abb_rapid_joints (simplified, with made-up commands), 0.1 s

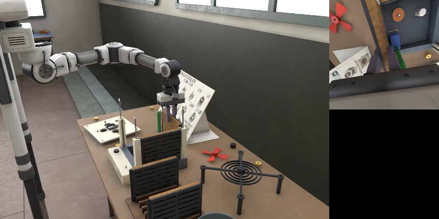R joints -23 92 93 96 89 87 18, 726 -224 187, 0 0 -100, -100 1 0, 17. Torso joints 690. Base. Camera 231 -1260 725, 38 84 -40, 91 -42 -2
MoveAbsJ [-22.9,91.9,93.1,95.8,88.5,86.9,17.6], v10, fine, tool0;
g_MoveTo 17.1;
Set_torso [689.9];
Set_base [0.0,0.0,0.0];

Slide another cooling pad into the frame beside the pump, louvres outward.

MoveAbsJ [-22.9,91.1,94.1,95.9,89.5,85.9,17.4], v100, fine, tool0;
g_MoveTo 8.1;
Set_base [0.1,0.0,0.0];
